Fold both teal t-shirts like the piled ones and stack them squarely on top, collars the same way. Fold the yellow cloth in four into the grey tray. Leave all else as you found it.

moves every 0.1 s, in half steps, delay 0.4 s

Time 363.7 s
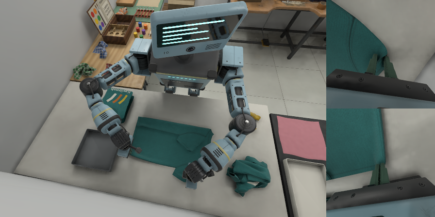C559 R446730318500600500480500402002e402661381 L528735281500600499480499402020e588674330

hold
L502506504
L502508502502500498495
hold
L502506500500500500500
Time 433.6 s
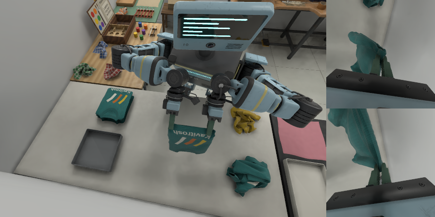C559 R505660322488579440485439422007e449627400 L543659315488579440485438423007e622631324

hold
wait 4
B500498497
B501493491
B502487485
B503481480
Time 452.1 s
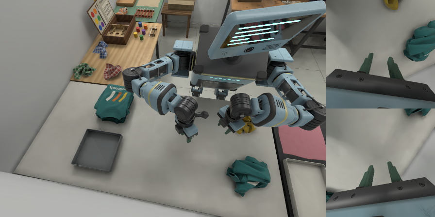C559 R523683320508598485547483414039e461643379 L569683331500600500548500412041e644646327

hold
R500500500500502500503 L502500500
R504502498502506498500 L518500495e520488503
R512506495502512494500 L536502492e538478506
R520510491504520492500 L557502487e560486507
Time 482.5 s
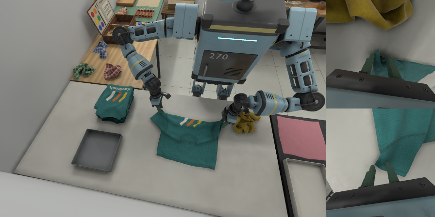C559 R491729388517596479479483404031e442635452 L586729358480597487482483403036e674669359

R504470492 L510470493
R505474486502500500503 L509476489502500498500
R509478477502500502500 L509478481
R512480471502500504500 L509480477502500496500
R518480463504500504500 L511480473502500496500
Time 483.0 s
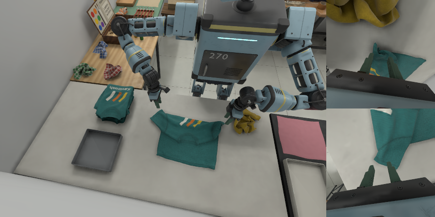C559 R489715389517596479479483404036e442627458 L588715357480597487482483403040e676663356

R522482457506502504500e501528446 L510482467504500496500
R523484449506502504500 L510484461504500494500
R527484442506500506500 L508486458504500494500
R531488438506500506500 L507488456504500494500
R534488432506500506500 L509488449504500494500
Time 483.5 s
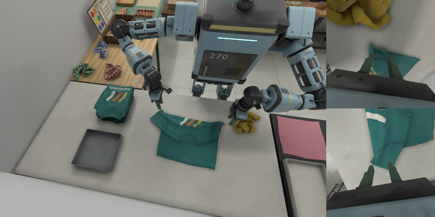C559 R492709382515597481479485403039e442630452 L590708352482598488481485403040e678659354

R538490426508500506500 L509490445506500492500
R543490417508500508500 L509492441506500492500
R547492413509500510500 L508492437505500490500e481476483
R549494411509500510500 L508494435505500490500
R545496415508500508500 L509496439506500492500
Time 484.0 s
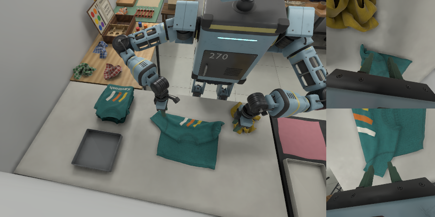C559 R500705366510599487480490403039e444640432 L593705341488599492481490402040e677654352

R542496424508500506500 L507498446506500492500
R533498440506500506500 L506498458
R524500459 L502498472502500496500
R513500479500500502500 L503500486
hold
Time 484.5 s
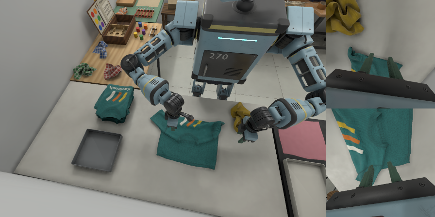C559 R512703343503600496480497402039e458647403 L595703324496600498480498402040e671649348

L500500500
hold
hold
B501496500
B502490500
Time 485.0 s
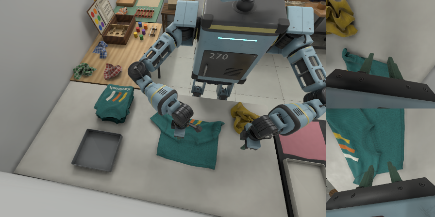C559 R517703333500600500480500402039e467647392 L596703317500600501480501402040e668647347

B503484499
B503478499
B504472499
R498500500 B505468499
B506467498
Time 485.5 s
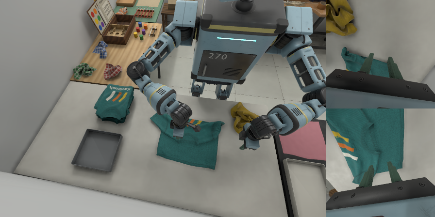C559 R515703333500600499480499402039e465647392 L593703317500600500480500402040e666647347

B506466498
B506466499
B505468499
B505472499
B504477499
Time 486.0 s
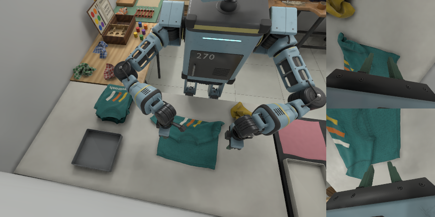C559 R497703334500600499480499402039e449647394 L576703318500600500479500402040e650647347

B503482499
B502488500
hold
hold
hold
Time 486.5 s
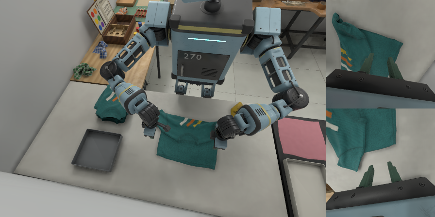C559 R481703335500600499479500402039e433647394 L560703318500600500479501402040e633647347

R508510492 L503510490 B500500500
R509522481 L503520478
R514534471 L504534466
R524540463 L509542455
R528544458 L511546453498498500500
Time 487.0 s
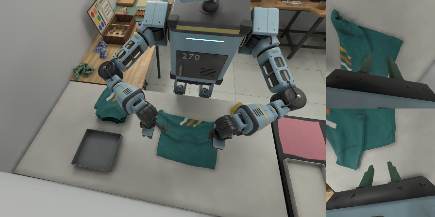C559 R480703335500600499479499402039e430647395 L558703318500600500479500402040e630647347

R526542458500498500500 L509542453
R522540465 L508540458
R518536469 L508536461
R515526477 L506526472
R511516483 L505516480498498500500
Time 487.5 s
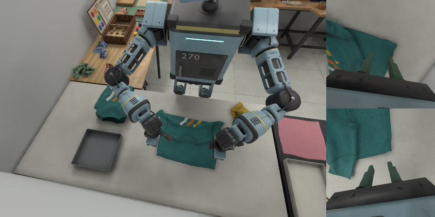C559 R485713326500600500480500402039e438651389 L560713308500600500480500402040e627650347

R506508492 L501508490
hold
hold
R502510502 L498510502
R504522502 L498520502
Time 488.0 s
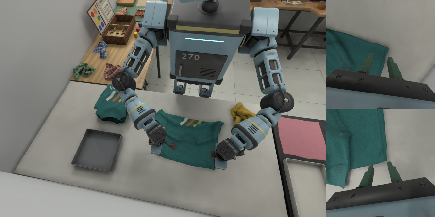C559 R489720319500600500480500402039e447654383 L561721300500600500480500402040e622653347

R504534502 L498532502
R502540502 L496538502
R502542502 L496540502
R500536500 L498536500
R500526500 L502528500
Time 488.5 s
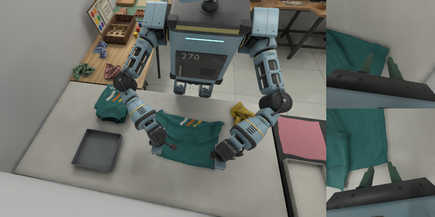C559 R490724319500600500480500402039e448655383 L561724300500600500480500402040e621654347

R500520500 L502518500
R500512500 L500512500
R500508500 L498510500
R500508500 L500508500
R500508500 L500506500500500500497
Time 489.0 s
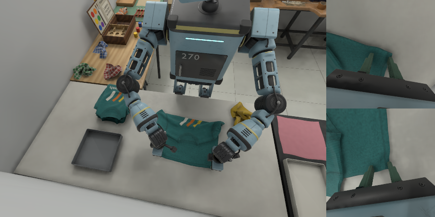C559 R490733319500600500480500402039e451659384 L561733300500600500480500402040e618658349

R500508500 L500508500
R500506500500500502493 L500508502500500500490
R500506506 L502506506500500500495
R501504510500500500490 L503506510500500500496
R501504510500500500494 L503506510
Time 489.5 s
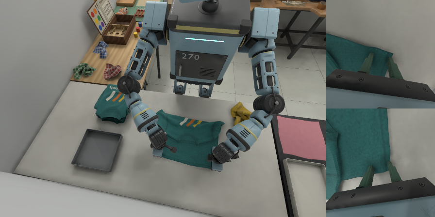C559 R490735319500600500480500402039e452660384 L561735300500600500480500402037e617659350

R501504510502500500490 L503506510502500500490
R500504508 L503506510
R502504508500500500496 L503506510500500500490
R502504508 L502506508e508496500
R500504508500500500494 L502506508500500500490
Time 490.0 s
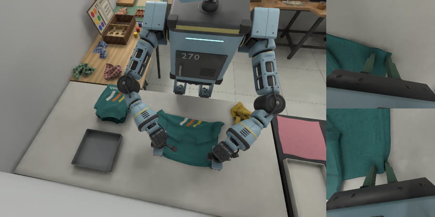C559 R490736321500600500480500402020e451661385 L561735302500600500480500402032e618660350

R500504508 L502506508502500500490
R500504508 L502506508502500500492
hold
hold
L502506502
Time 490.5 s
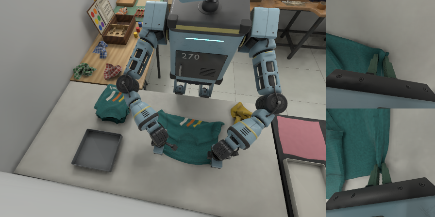C559 R491736323500600499480499402009e450661385 L561735304500600500480499402012e620659350

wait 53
R500488500 L504490508
R498466500502498500500 L505470516500498500500
R498440500500498500495 L507444522500498500495
R498424502500498500500 L508428530500498500500
R498420504 L508422532
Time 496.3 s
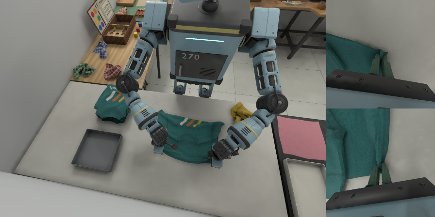C559 R491736323500600499480499402008e449661386 L561735304499600500480500402008e621659350

R500420508498500500500 L508422530
R501422514496500500500 L508422528496500500500
R503424522494500500500 L506422528492500500500
R506422530490502503500 L506422528490502503500e532464498
R506422536486502503500 L507422526490502503500
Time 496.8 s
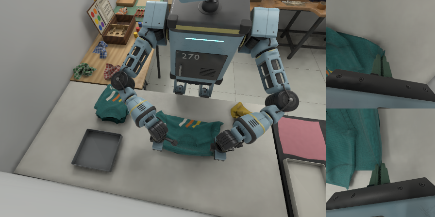C559 R490720324499600500482499402004e444654385 L563720310499600499482499402004e630654349

R506422536486502503500 L507422526488500503500
R506422536486502503500 L505422526486500503500
R506422534486500503500 L505422526486502503500
R506422532486500503500 L505422526486502501500
R506420530484500503500 L506422528484500501500
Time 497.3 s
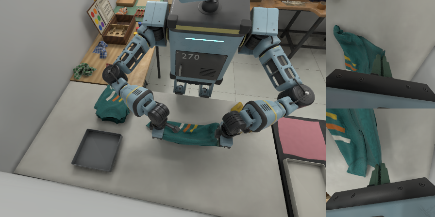C559 R491698330498600490481490402004e436646388 L565698317498600491481490402004e640645349

R504420528484500503500 L508420530484500503500
R505420526482500503500e488454503 L508420532482500503500
R505418526480500505500e488436503 L508420532482500503500
R503418526480500505500e488424505 L506420530482500503500e508452500
R503420526482500503500e490426507 L506420528482500503500e510432501
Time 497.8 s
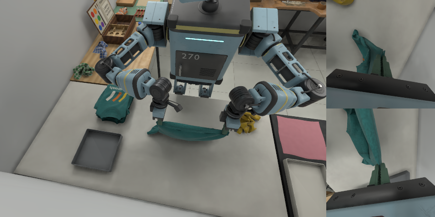C559 R493676339495597476481476405004e430638391 L567676324495597476481476405004e645637349

R505418526486500503500e495424510 L505420524484500503500e510424503
R505418524488500503500e499424510 L505418516488500503500e508424508
R505414522492502500500e503418514 L504416506492500502500e505428510
R507412524496504500500e507412518 L504414498494502500500e505428514
R509400524498510502500e517394523 L501402488494508498500e503432516
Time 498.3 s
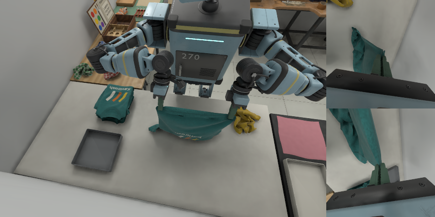C559 R494654346492591459482458411004e427621393 L569654333492591460482459411004e648624349

R513396521498514502500e527392524 L503396480494514498500e499446514
R515404519498518502500e534396530 L503404474496518496500e501448516
R517418519498520500500e536402534 L502420470496518494500e499450518
R517440519496522498500e530430526 L500440470494518492500
R517468517498520496500e525460511 L496468470495518490500
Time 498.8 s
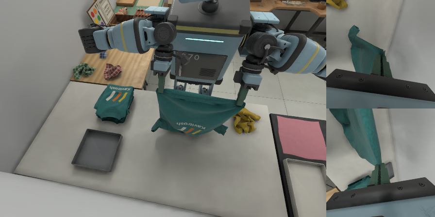C559 R495630353488588454480452415004e428597397 L570630334489587453480451415004e650604353

R519486515502520494500e526466507 L492486464497518488500
R521492515506522492500e529462510 L492492460499518486500
R525498515512524491500e530472498 L492498458501520482500
R529494514516524491500e533480488 L490496459503520480500
R529500512519526489500e533488482 L487502455505520478500e463482490
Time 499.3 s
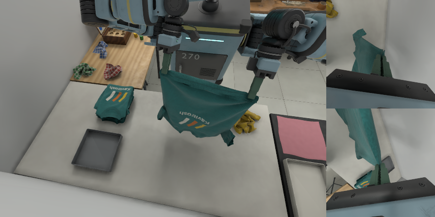C559 R500611358480587455464451421004e437575403 L570611327487587452463451421004e649594355

R531500512521528489500 L485500453505522476500e460472494
R533498512524528491500 L485496455505522476500e456474495
R535496512524528491500 L486494457505522476500e452480493
R537502510522528491500 L488500459505522476500e452480495
R537502508520528493500 L488500461505522478500e454476499
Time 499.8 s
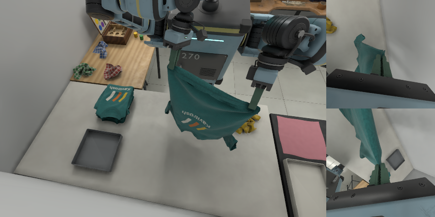C559 R507610362478593470443463426004e445568402 L567610315493590456441461429004e641592353

R535498508516526495500 L486496467501522478500e458478502
R535500508514526495500 L488500471501520480500
R537500508512526493500 L489500475499520480500
R536502506510526491500 L487502477499520480500
R538500506507524490500 L485500479499520480500
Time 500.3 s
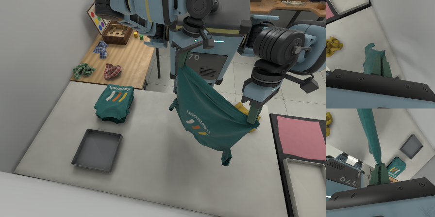C559 R516609364482598495423482439004e455567397 L563609304506592462421481442004e628585352

R540498506507524486500 L485498479499520480500
R540500506507524484500 L485500481497520478500
R540500504507524482500 L485500481497520478500
R542500502507526480500 L483500483497520480500
R544500501509526477500 L483500485497518480500
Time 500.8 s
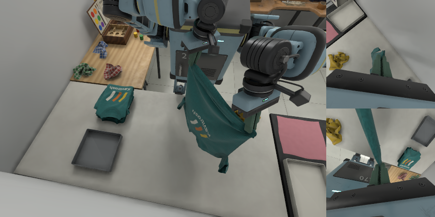C559 R526609366488599509410493458004e463566394 L559609297515590460409497458004e618584351

R546500501509524475500 L481500487497518478500
R544500501507524476500 L481500489497518478500
R540500502507522476500e487518489 L483500491495516480500
R536500500505518478500 L486498495495514482500
R530500498503514484500 L490500497497510486500
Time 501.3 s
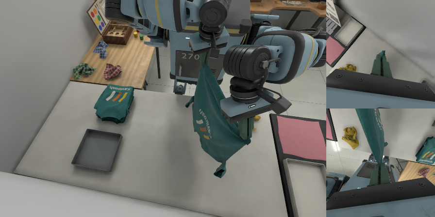C559 R538609367509598516403512481004e464567392 L555610292525586455404515476004e608583351

R520498499503510488500 L492500498498508492500
R510500501
hold
R500500500
hold
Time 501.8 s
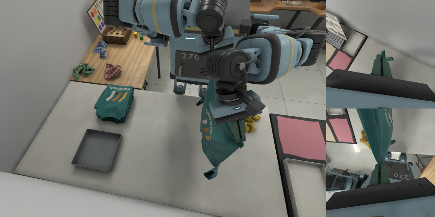C559 R548609367531594517405531500004e462571390 L551610290532579448406531488004e601583352

L500500500500500498500
hold
hold
hold
hold
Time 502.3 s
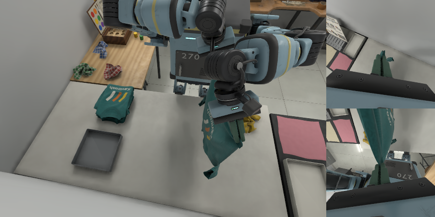C559 R549609367534592518406534502004e461571389 L550610290532578447406532489004e601583352

hold
hold
hold
hold
hold
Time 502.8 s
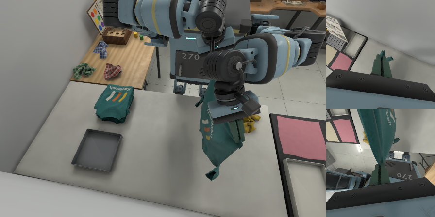C559 R549609367534592518406534502004e461571389 L550610290533578447406532489004e601583352

hold
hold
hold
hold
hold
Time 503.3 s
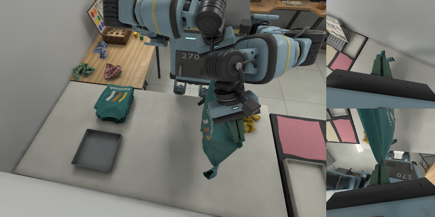C559 R549609367534592518406534502004e461571389 L550610290533578447406532489004e601582352

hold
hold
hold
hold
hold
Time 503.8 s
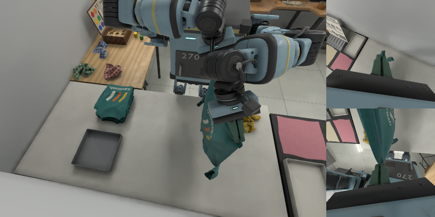C559 R549609367534592518406534502004e461571389 L550610290533578447406532489004e601583352

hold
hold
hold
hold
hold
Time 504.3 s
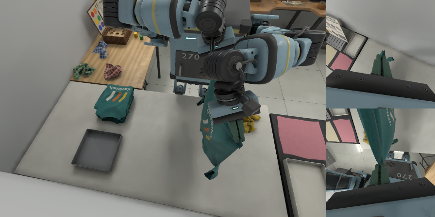C559 R549609367534592518406534502004e461571389 L550610290533578447406532489004e601583352

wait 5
B498504494
B496511485
B493519474
B491526466
B490531461
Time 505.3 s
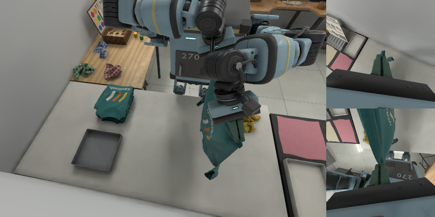C559 R549609367534592518406534502004e461571389 L550610290533578447406532489004e601583352

B489532459
B489530460
L498500498 B491527465
B493522472
L498500498 B495514481
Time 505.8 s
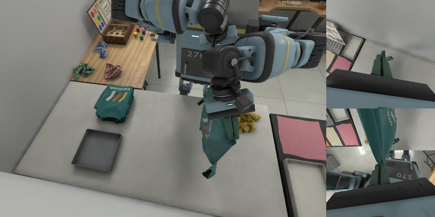C559 R554609369536592514407534511004e468571400 L547609293528578444405533499004e603582349

R498500498 B498506491
hold
hold
hold
hold
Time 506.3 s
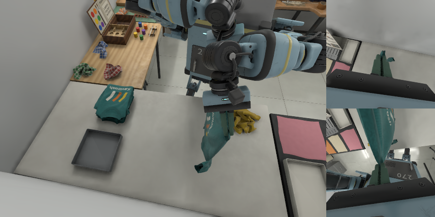C559 R560609371537593510409534522004e478571411 L544609295521578441406532510004e606582345

hold
hold
hold
hold
R518500499500500498500 L518500499500500498500
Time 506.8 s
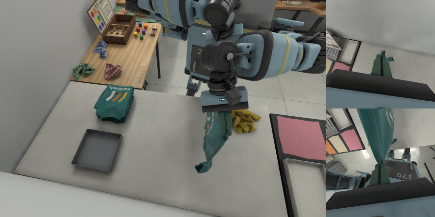C559 R559609371537592510409534522004e478571412 L543610295521578441406533510004e606582344

R538502496500500496500 L540502496500498496500
R556504493500500494500 L560504493500496496500e552490491
R568508492498500494500 L570508492500496494500e560484495
R568512494498500494500 L570512494500498494500e564484496
R562516494498500494500 L566518494500498494500
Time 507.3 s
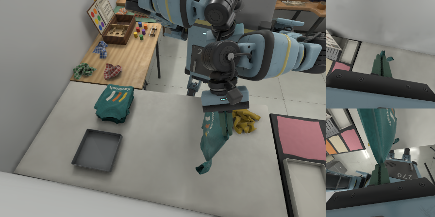C559 R560609371537592510409535522004e479571411 L544610295521578441406533510004e607582344

R556524493500500494500 L558524495500498496500
R554532493500500494500 L552532495500498496500
R548546493 L548546495
R538558496 L538558498500500498500
R510558501500502500500 L512558501500500500500
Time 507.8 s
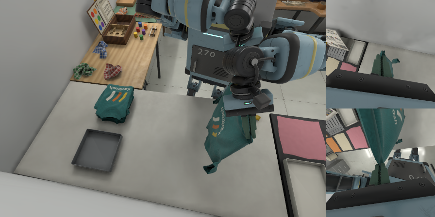C559 R577612369542591509411539522004e488571405 L561612293526576440408538507004e623580342

R480550505500502504500 L482550505502502504500
R452544509501500510500 L453546511503504510500
R439544512503498514500 L437544514503504514500e468516494
R439546512505498516500 L439546512503504514500
R446548509503498516500 L446548509503504514500
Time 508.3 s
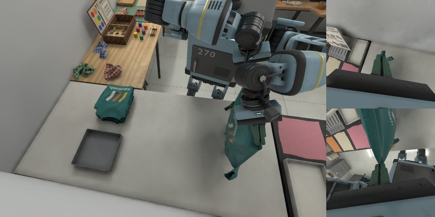C559 R587625368544590509411541522004e494575399 L572625292528575440408539506004e633585338

R450554509503500516500 L450552509505504514500
R450552509503500516500 L450550509503506514500
R448550509503498516500 L449550511503506514500
R449550511503498514500 L451552511503504514500
R451550511503500514500e488502505 L450550509503504514500
